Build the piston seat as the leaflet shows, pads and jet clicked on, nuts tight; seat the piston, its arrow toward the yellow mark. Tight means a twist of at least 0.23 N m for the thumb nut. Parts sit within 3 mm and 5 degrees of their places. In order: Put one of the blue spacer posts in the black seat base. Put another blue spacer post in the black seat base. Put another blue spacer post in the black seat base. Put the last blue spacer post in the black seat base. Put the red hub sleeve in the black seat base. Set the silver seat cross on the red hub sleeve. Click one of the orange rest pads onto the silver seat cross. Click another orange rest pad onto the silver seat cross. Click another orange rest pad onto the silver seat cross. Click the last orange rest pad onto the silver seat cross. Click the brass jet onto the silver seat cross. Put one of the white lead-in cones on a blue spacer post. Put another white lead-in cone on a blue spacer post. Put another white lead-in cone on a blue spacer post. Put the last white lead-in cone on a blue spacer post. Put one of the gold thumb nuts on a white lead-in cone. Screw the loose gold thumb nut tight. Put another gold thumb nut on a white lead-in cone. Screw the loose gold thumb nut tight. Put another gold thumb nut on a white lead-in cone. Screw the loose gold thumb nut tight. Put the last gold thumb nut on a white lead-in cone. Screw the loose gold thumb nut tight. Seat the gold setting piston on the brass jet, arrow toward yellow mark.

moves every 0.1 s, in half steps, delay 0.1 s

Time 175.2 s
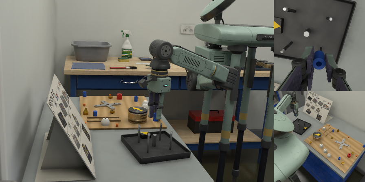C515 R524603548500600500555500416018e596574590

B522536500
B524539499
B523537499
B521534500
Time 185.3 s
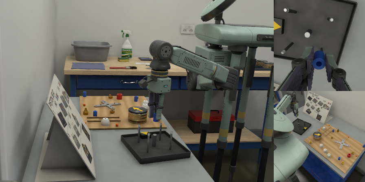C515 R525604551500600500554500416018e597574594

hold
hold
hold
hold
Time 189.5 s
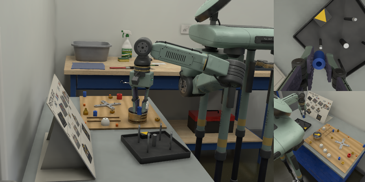C515 R509604568500600500594500466018e597565569

R504546495
R503540498e509514499
R500528500
R500518500
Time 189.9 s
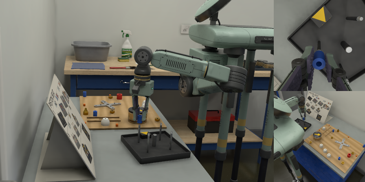C515 R510613567500600500594500466018e598569567

R500516500
hold
hold
hold
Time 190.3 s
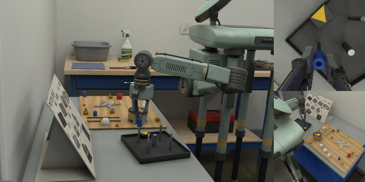C515 R510616567500600500594500466018e599571567

R500518500
R500540500
R500562500e505526494
R500570500e505528494
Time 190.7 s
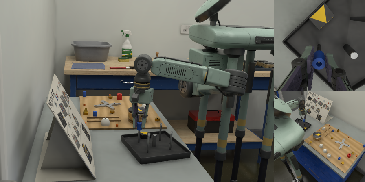C515 R510623568500600501594500466018e599574566

R500562500e505526494
R500546500
R500528500
R500518500500500500515
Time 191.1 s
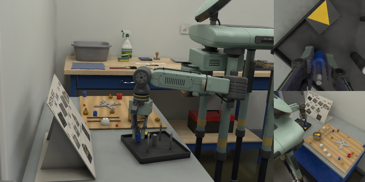C515 R510634568500600500594500466018e600579565

hold
hold
hold
hold
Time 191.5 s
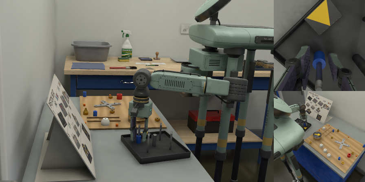C515 R510634568500600500594500466033e600579565

hold
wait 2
R500480500
R500456500
R500426500e497462510
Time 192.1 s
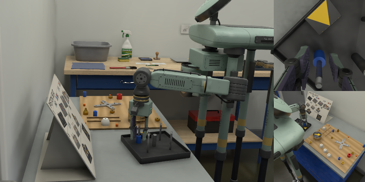C515 R510630568500600500594500466033e600578565

R500408500e494452512
R497406507e488452511
R489416515500498500503e481458509
R477448529500488500503e473462507
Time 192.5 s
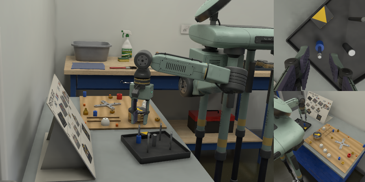C515 R509612569500600500594500466033e598568568

R467476544500478500503e465466506
R454496566502470499500e451466504
R443504581502466499500e434486494
R433508591500462500500e416496490
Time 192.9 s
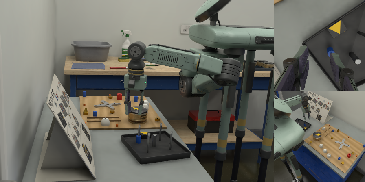C515 R500609581500600500599500485036e588562568

R433510591500462500500e414496493
R434510593500462500500e408502495
R434508593501462502500e405504502
R434508593501460502500e399512504
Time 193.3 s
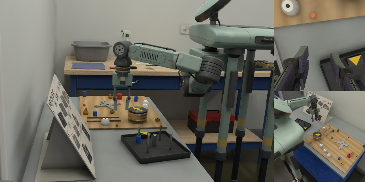C515 R486611600500600500599500512036e569562567

R432508594501460502500e397502515
R434510593500462500500e396506521
R432510594500462500500e394510528
R432510594501460502500e401500537
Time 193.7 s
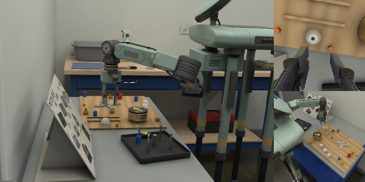C515 R472613619501600500592499539036e547564571

R433508591501460502500e405502542
R436506589501462502500e406512544
R441508582501466502500
R454508566500474503500
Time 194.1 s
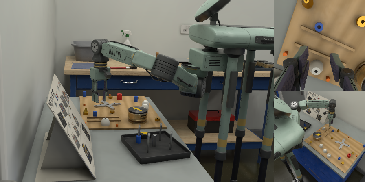C515 R458615637501600500578499562036e527565580

R469504542498482501500
R484500519500490500500
R495500506501496502500
R500500500
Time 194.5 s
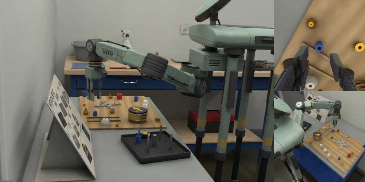C515 R454615643501600500573500569036e521564584

hold
R502502499
R503518498
R504534495
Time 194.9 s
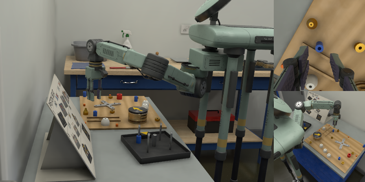C515 R454616643500600500573500568036e522565584

R504542495
R504540495e504512492
R503526498
hold
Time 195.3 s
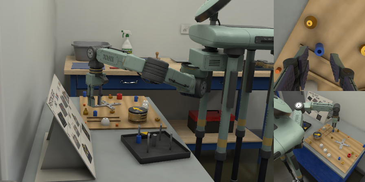C515 R455624642500600500573500568036e523568582

hold
hold
R500514500
R500530500
R500546500
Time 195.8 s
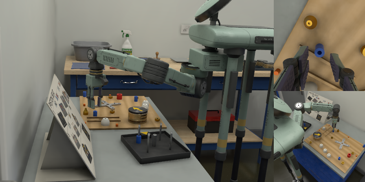C515 R455626642500600500573500568036e522568582

R501546502
R501534502
R500520500
R500510500
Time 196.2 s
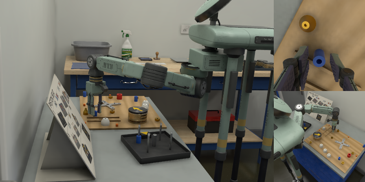C515 R455634642500600500573500568036e522573581

hold
R500502500
Re501492502
R500500500500500500473
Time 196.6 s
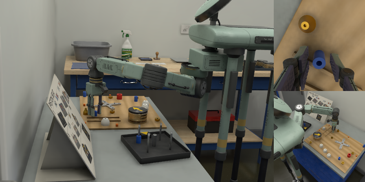C515 R455635642500600500573500568036e521573581

hold
hold
hold
hold
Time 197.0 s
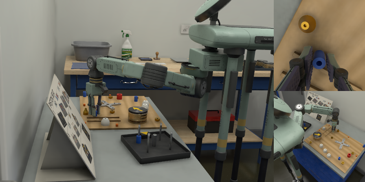C515 R455635642500600500573500568019e522572581

hold
hold
hold
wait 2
R500480500
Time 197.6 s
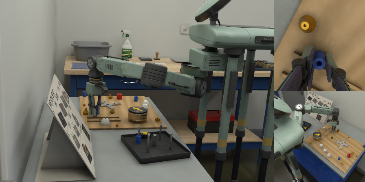C515 R455635642500600500573500568018e522572581

R500454500
R500424497
R503406493e513456511
R508410480e522458504
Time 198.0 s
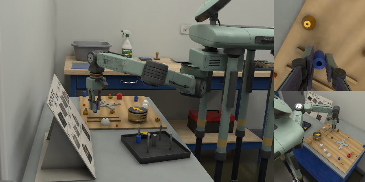C515 R455624642499600500573500568018e523567582

R515426462500498500500e531468492
R522456442502486499500e545482477
R528476426499474498500e555488470
R533490412499470498500e566494465
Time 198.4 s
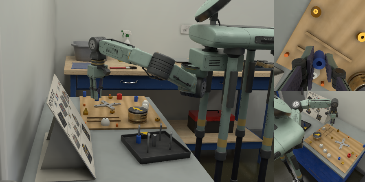C515 R459611633499600500568500573018e532562578

R538492399500470500500e576498462
R542494391500470500500e582502463
R542494391500470500500e581504468
R542494391499472498500e576502475
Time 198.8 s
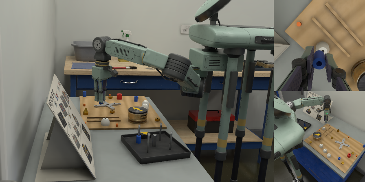C515 R466609615499600500553500585018e545562572

R542494388499470498500e574502479
R543494389499470498500e569504482
R542494391500470500500e567504486
R540494392500472500500e560504491
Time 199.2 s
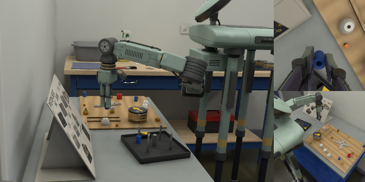C515 R476608589500600500532500595018e564563567

R542494391499472498500e552504494
R542494391499472498500e546504496
R542494391499470498500e542502497
R542494391499470498500e536502499
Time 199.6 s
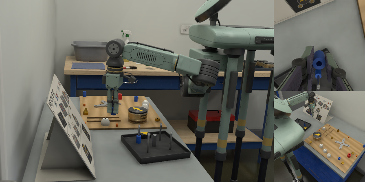C515 R484606567500600501512499599018e574564566

R543494389498470501500e532502499
R542494388498470501500e524502500
R542494388497470500500e517502500
R542494391499470498500e507502500
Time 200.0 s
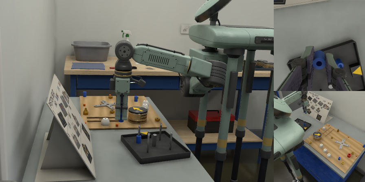C515 R492605547500600501494499600018e578565566

R540494392499472498500e500502500
R540494395497472500500e492502499
R535496403497474500500e486504498
R528496423497480500500e484504499
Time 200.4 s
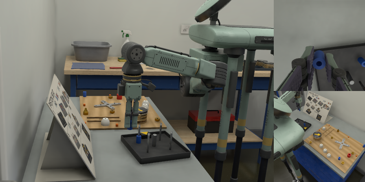C515 R501604525500600501473499596018e578566565

R518496447498486501500e487500499
R508498474
hold
R498500501499500498500
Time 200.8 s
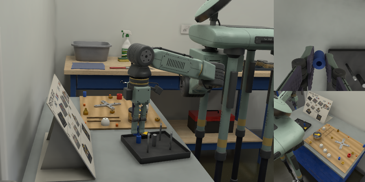C515 R506603513499600500463500593018e576566565

hold
B499499500
B497495500
B492487500
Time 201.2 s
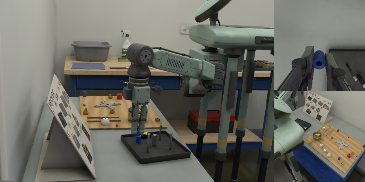C515 R506603514500600500463500593018e576566566

B486477501
B480469501
B476464501
B475462500
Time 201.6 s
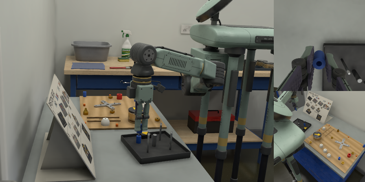C515 R509603522500600500463500593018e579566574

B476464500
B478466501
B482473501
B488481501
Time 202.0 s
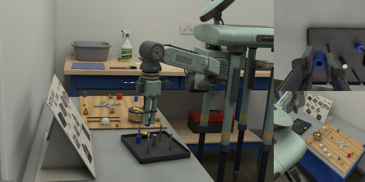C515 R518603540500600500462500593018e588566593

B494490500
hold
hold
hold
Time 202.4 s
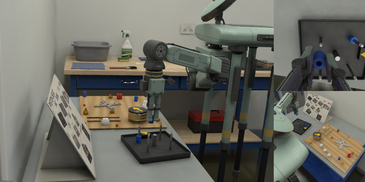C515 R519603544500600500462500593018e589566596

hold
hold
hold
R498514501
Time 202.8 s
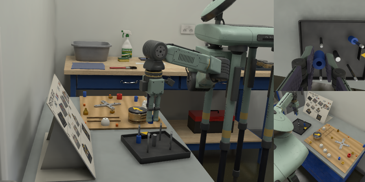C515 R519603544500600500462500593018e589566596

R498528504
R496542505
R496546505
R496540505
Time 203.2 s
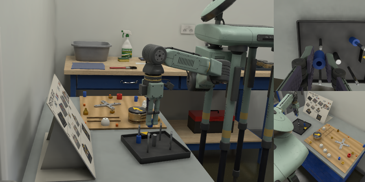C515 R519608545500600500462500593018e590569595

R500528503
R500520500
R500516500e504504499
R500510500e503500500
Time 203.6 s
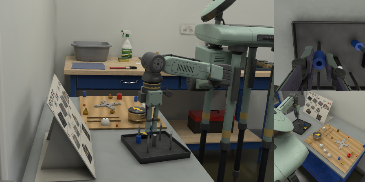C515 R518615545500600500462500593018e592572594

Re501496502
hold
hold
hold
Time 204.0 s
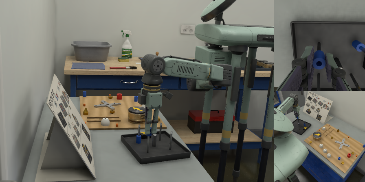C515 R518616545500600500462500593018e592572594

hold
R500518500
R500538500
R500562500
R500572500
R500564500e511526495
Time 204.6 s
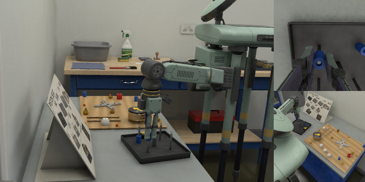C515 R518625545500600500462500593018e594578593

R500548500
R500526500
R500518500500500500515
hold
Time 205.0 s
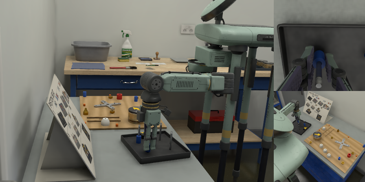C515 R518633545500600500462500593018e595580592

hold
hold
hold
hold
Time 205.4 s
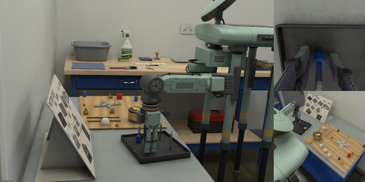C515 R518634545500600500462500593033e595580592

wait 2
R500478500
R500454500
R500422500e493460510
R501406502e487452512
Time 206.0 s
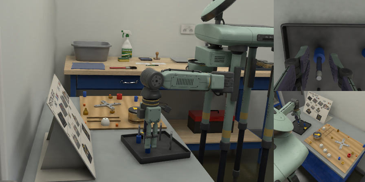C515 R518628545500600500462500593033e594579593

R500402510e488452514
R499418526500500500503e497460512
R496448555500498500500e515470511
R495476585e531478509
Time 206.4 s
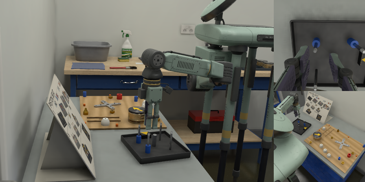C515 R518609551500600500462500592036e594568596

R494498604502496499500e539486509
R492504615e536488509
R493506619503496500500e531488509
R491506620e524486510
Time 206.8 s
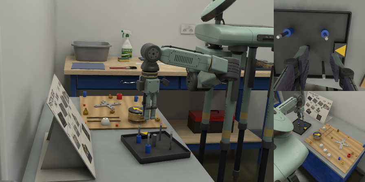C515 R516609573500600499460501592036e601565598

R493506619503496500500e516486508
R492506622502496499500e509490506
R493506619502496499500e495514494
R492506622
